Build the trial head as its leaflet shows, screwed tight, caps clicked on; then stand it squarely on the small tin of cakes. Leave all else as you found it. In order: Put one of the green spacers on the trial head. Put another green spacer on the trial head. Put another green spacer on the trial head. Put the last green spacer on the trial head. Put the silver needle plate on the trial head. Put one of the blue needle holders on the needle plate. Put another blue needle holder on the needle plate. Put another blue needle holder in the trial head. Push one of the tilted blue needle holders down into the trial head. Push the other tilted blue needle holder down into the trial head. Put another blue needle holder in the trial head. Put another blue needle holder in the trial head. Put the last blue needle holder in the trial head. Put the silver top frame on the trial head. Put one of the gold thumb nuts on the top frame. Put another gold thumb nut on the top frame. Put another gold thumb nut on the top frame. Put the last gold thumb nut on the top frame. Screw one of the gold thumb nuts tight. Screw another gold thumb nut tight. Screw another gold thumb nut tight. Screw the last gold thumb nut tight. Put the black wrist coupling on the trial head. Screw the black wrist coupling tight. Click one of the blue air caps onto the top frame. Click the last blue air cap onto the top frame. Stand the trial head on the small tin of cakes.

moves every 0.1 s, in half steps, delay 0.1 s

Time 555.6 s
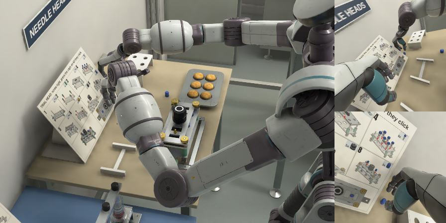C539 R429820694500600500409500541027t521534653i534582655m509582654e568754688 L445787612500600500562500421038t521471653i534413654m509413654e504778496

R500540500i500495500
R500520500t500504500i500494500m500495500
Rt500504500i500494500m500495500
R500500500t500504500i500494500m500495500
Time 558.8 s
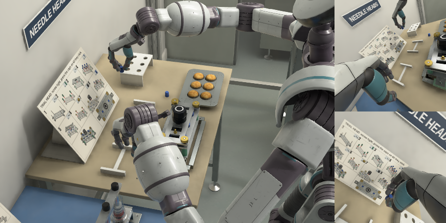C539 R448784668499600501402499520007t521543652i534570654m508572654e582743702 L463785548499600501565501424038t521471653i534413654m509413654e527778435

R564502408499476497500 L506502475
R563502410499478497500
R564502408497478498500
R566502409497476498500e517500506
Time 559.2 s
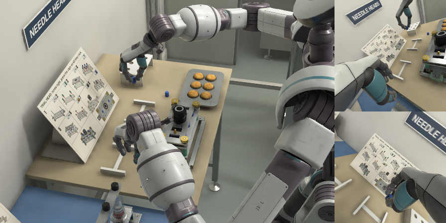C539 R462784648499600501400499504007t521543652i534570654m508572654e588745704 L465784541500600501565500424038t521471653i534413654m509413654e531776429

R566502409499476497500e511498505
R567500407499478497500 L500498500
R567500407498478499500
R564502408498476499500
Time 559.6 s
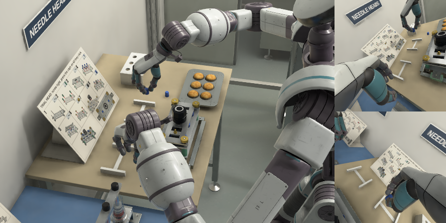C539 R477784629499600501401500487007t521544652i534570654m508572654e591745705 L465784541500600500565500424038t521471653i534413654m509413654e531776429

R564502408498476499500
R565502406498478499500
R565500406499478497500e482510488
R563502410499478497500e477510488
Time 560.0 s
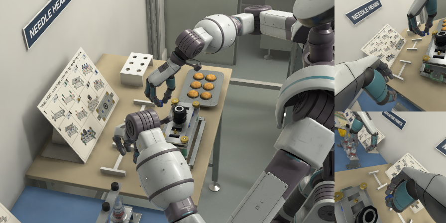C539 R491784609499600500405499470007t521544652i534570654m508572654e591749703 L465784541500600500565500424038t521471653i534413654m509413654e531776429

R552516427498482499500e484518487
R539536447498486499500t500511497m500494497e494526487
R518544471
R507544490
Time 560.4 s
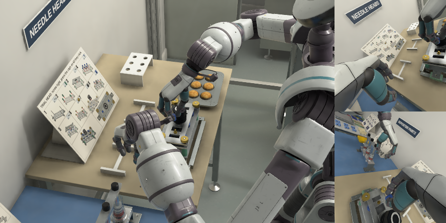C539 R503787593500600500409500458007t521544652i534570654m508572654e587752700 L465784541501600500565500424038t521471653i534413654m509413654e531776429

R500532500
R499510502500498500500
hold
hold
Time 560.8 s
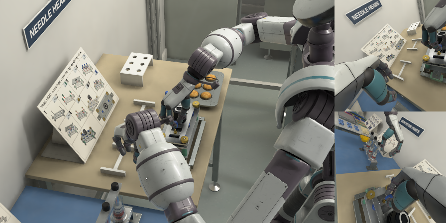C539 R504794592500600500410500457007t521543652i534570654m509571654e589755699 L465784541500600500565500424038t521471653i534413654m509413654e531776429

hold
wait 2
R501502498
R499508497
R499510497t501510498i499495499m500495498
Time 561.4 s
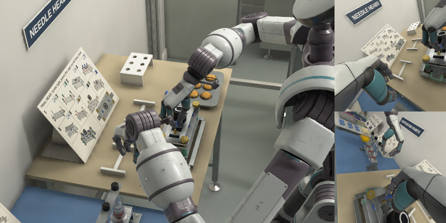C539 R504794592500600500410500456007t521543652i534570654m509571654e589755700 L465784541500600500565500424038t521471653i534413654m509413654e531776429

R500510500t501508498i499496499m500496498
R500510500
R500512500m500496498
R500512500
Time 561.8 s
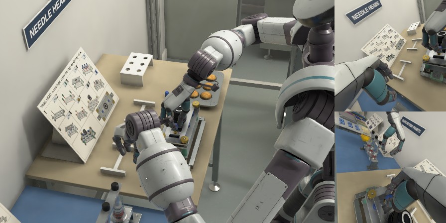C539 R504796591500600500410500456007t521543653i534570655m509572654e589757699 L465784541500600500565500424038t521471653i534413654m509413654e531776429

R500510500
R500510500
R500510500
R500512500
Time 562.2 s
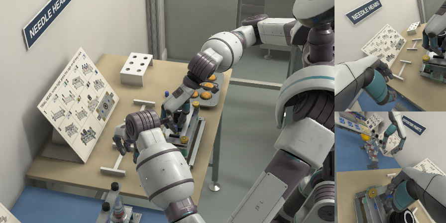C539 R504799591500600500410500456008t521543653i534570655m509572654e590758699 L465784541500600500565500424038t521471653i534413654m509413654e531776429

R500512500
R500508500
Rt502510497i499495498
R500500500t502511497m500495498
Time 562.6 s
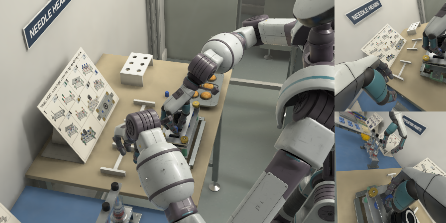C539 R504800592499600500410500456007t521543653i534569654m509571654e591758699 L465784541500600500565500424038t521471653i534413654m509413654e531776429

hold
hold
hold
hold
